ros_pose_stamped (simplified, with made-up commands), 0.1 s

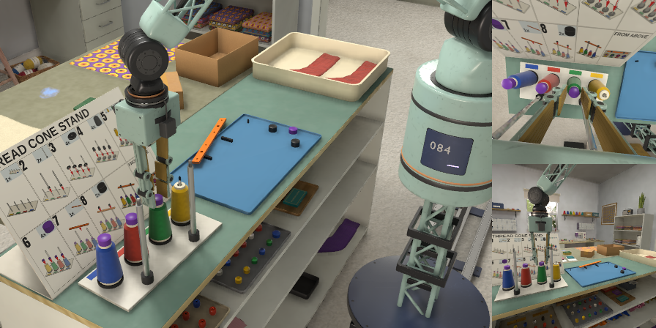R 747 -522 148, 0 -1 -100, -100 4 0, 38. Base. Camera 1592 202 931, -73 -42 -54, -50 87 1
pose: {position: {x: 0.7474, y: -0.5221, z: 0.1478}, orientation: {x: 0.691, y: -0.723, z: 0.001, w: 0.003}}
gripper: {position: 0.0381}
base: {forward: 0.0000, left: 0.0000, turn_left: 0.000}

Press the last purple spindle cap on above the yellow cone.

pose: {position: {x: 0.7370, y: -0.5212, z: 0.1685}, orientation: {x: 0.683, y: -0.730, z: 0.001, w: 0.003}}
base: {forward: 0.0002, left: -0.0001, turn_left: 0.000}
